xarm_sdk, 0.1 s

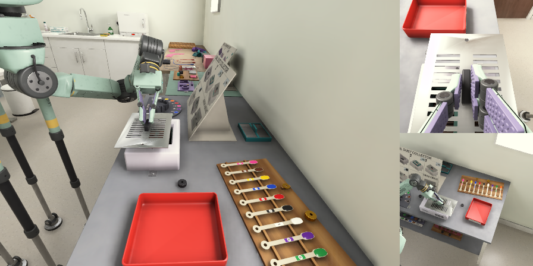R 632 -72 147, 12 -69 -71, -99 -17 0, 11. Base. Camera 830 -598 415, -6 86 -50, 99 10 5
arm.set_servo_cartesian([631.7, -72.3, 147.5, -179.6, -44.6, -80.4])
arm.set_gripper_position(81)
base.move(0.0, 0.0, 0.0)

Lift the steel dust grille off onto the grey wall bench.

arm.set_servo_cartesian([627.5, -95.7, 153.5, -179.7, -44.8, -80.6])
arm.set_gripper_position(3)
